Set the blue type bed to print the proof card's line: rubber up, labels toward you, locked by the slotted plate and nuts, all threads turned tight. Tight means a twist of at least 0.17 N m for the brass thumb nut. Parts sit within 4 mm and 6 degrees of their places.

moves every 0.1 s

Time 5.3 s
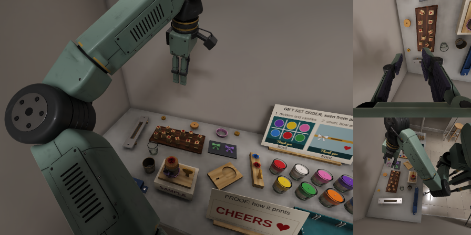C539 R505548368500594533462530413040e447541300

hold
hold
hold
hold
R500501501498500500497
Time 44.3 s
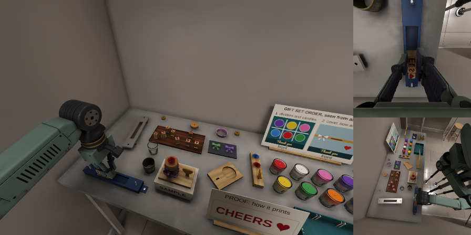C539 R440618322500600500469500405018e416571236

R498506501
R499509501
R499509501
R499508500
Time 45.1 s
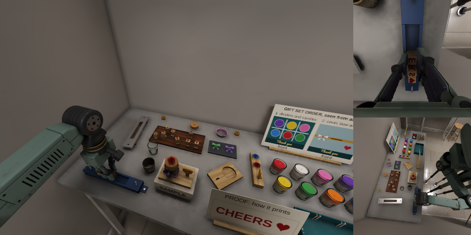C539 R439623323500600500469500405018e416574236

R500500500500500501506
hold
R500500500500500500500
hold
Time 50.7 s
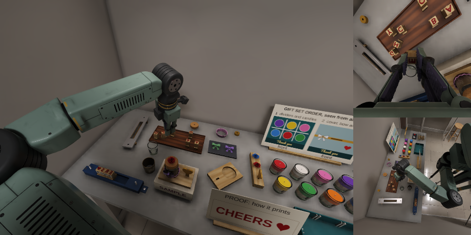C539 R490603359496597523560521423018e429552282

R486493489504481497500
R486495489504482497500e492498480
R487495489503482497500e492500481
R487496489503482496500e493499481
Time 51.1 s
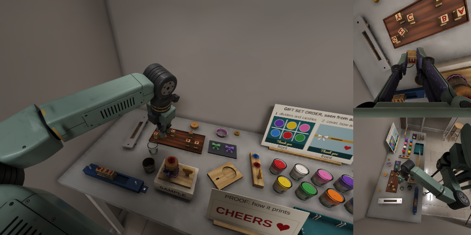C539 R485601355494596527577521440018e426550274

R486497489503481496500
R486497489502481496500
R487498489502482496500
R486498489502482496500
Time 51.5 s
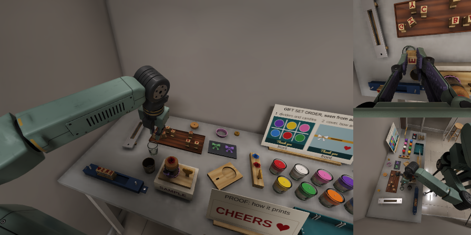C539 R479600350492595529593518467018e424549266

R486499489501482496500
R486499489501482496500
R486499489501481496500
R486499489501481496500
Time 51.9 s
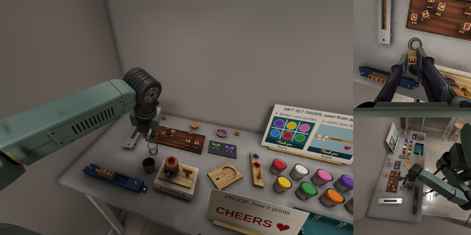C539 R473599346490595529599512493018e423549258

R487500489501482496500e495508487
R487501489501482495500e492518489
R486501489501481495500e493515488
R486501489501481496500
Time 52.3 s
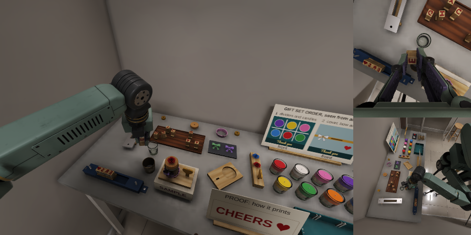C539 R467599341489596528598505520018e421553253

R487501489500482496500
R486502489500482496500
R485502489500481496500
R486503488500481495500
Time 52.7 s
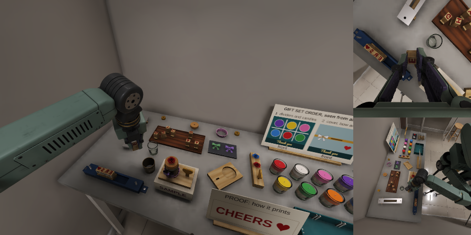C539 R462600336488596525589499545018e420553246

R487503488499482495500
R487504489499482495500
R486504489499482496500
R486505488498482496500
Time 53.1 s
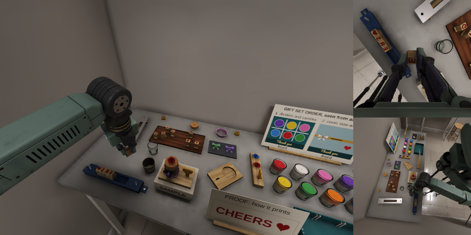C539 R456602331489597521574494567018e420553240

R486506488498482495500
R486507488497482495500e496513491
R485508488496482495500e493522494
R486510489495482494500e493526500
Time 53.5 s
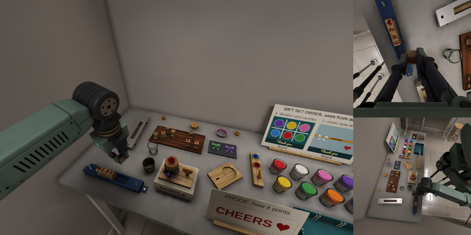C539 R450605326492599514554493584018e419557236

R486512488493482494500e493526499
R487515488492484494500e495522501
R489521490492487495500e496520502
R492525493493491496500e497517502
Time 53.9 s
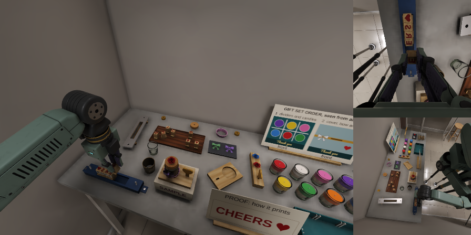C539 R445612322499600502534498594018e417567236

R496524496496495498500
R499519498
R500510499500500500500
R500504500
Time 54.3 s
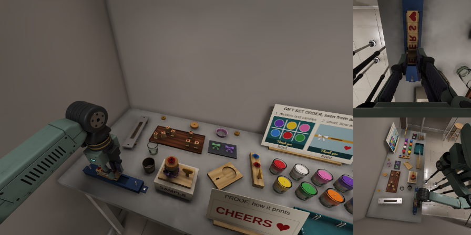C539 R444619321500600500531500595018e416571236

hold
hold
R500502501
R499506501
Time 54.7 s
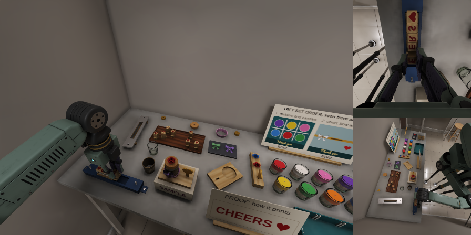C539 R444619321500600500531500595018e416572236

R499508501
R499509500
R499508500
R499508501
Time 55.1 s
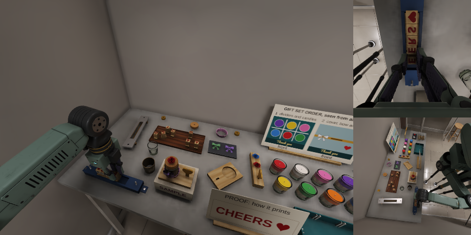C539 R444623321500600500531500595018e416573236

hold
R500501500
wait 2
R500500500500500500506
hold
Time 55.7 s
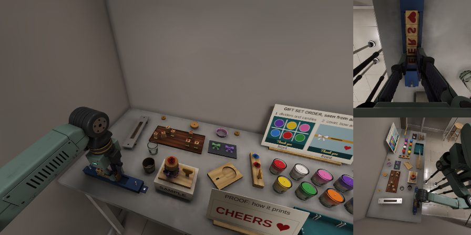C539 R444623321500600500531500595018e416574236

hold
hold
hold
hold
R500493500
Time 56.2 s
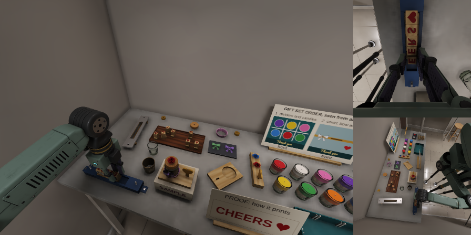C539 R444623321500600500531500595024e416574236

R500486501501500501500
R503478506505503503500
R508474511508506506500
R512474517510509507500
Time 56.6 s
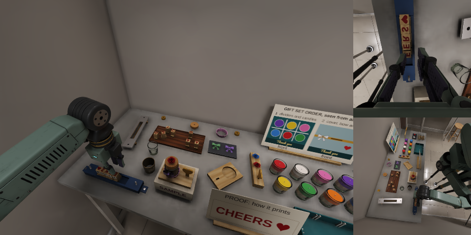C539 R446614324494600508537495593024e417570236

R516478522511512508500
R518483526510515507500
R520486528508516507500
R521489529506517506500
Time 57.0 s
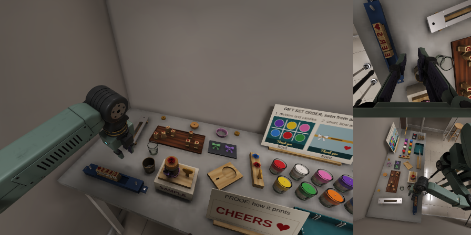C539 R452607334488597521554488584024e417566243

R523492529504517505500
R522495530502517504500
R523497531501518504500
R523499530500518504500
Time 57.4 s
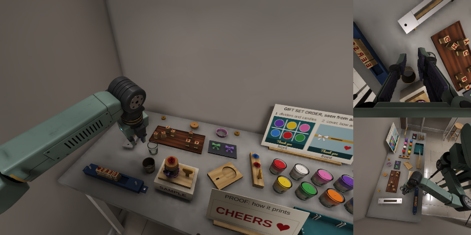C539 R463605348488595528576491565024e418563257

R524500531500519503500e507501536
R524502531498518503500e508503537
R524504531497518502500
R524506530495517501500
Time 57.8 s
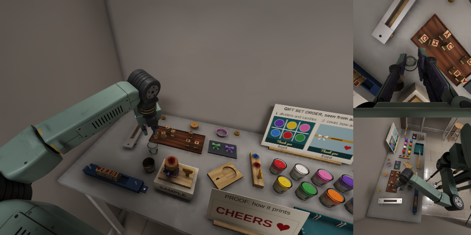C539 R473606361492596527590496543024e422563273

R523508529492516500500
R522511527489515499500
R519512524487513499500
R516514519486510498500
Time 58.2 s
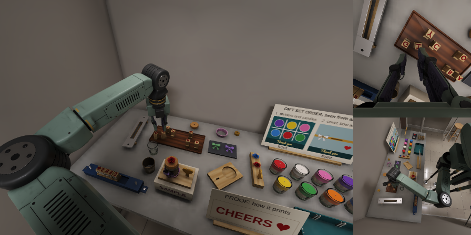C539 R482610372497599511597500524024e430564290

R512515514487506497500
R507517508491503498500
R503515504496501499500
R500509500
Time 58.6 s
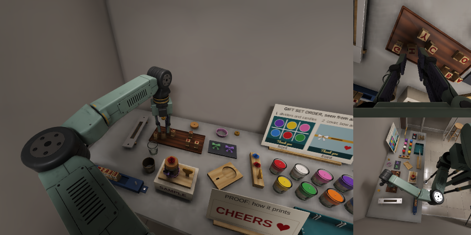C539 R484617375500600500598500520024e436567300

R500503500
hold
hold
R500507500500502500500
R499513500500503500500
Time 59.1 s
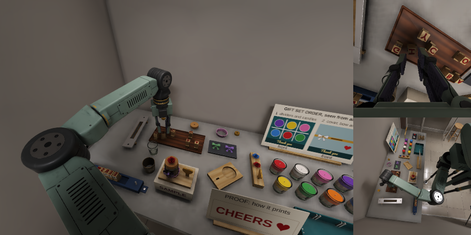C539 R484617375500600500598500520024e435568300

R499518500
R500516500
R500510500
hold
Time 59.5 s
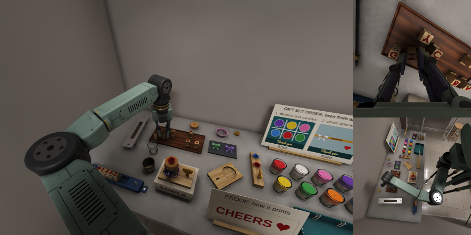C539 R484624375500600500599500517024e435571299

R500500500
R500500500500500500492
hold
R500500500
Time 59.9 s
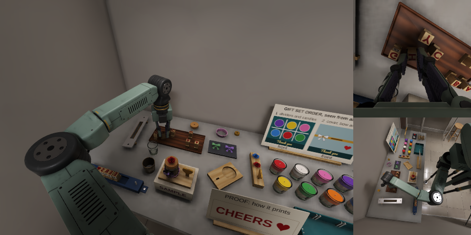C539 R484624375500600500599500517018e435571299

hold
hold
hold
R500493500
R500485500
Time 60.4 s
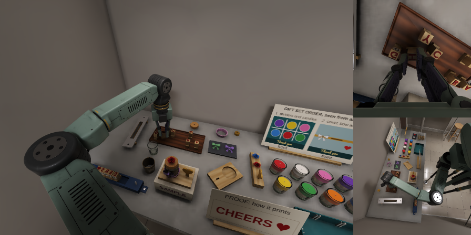C539 R484622375500600500599500517017e435571299

R499473498502502501500
R497465496505505501500
R494467493508509502500
R492476490510512503500
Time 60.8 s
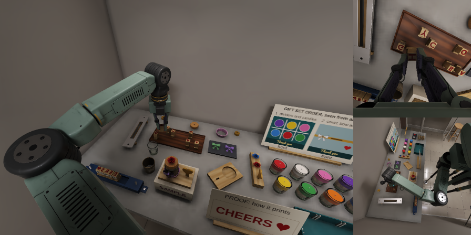C539 R483611373499600507599501510017e433564296

R491483488510515505500
R490485486509516505500
R489486485507517505500
R489488485506517506500
